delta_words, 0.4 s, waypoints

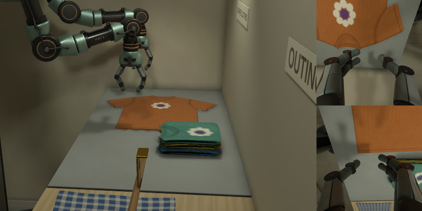R -98 463 1549, 0 100 -1, 100 0 -5, 42, tips 0 -30 145, 12 29 147, -12 29 147. L -78 468 1923, 0 100 -1, -100 0 5, 42, tips 0 30 146, 12 -29 147, -12 -29 147. Base. Camera 628, 1 33 95, 100 -2 0

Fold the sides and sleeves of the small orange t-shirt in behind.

R right 5 down 4 near 11 tipaway 1 close 1t500500500i500500500m500500500 L right 6 up 1 near 11 tipaway 1 open 1t500500500i500500500m500500500 B500496499
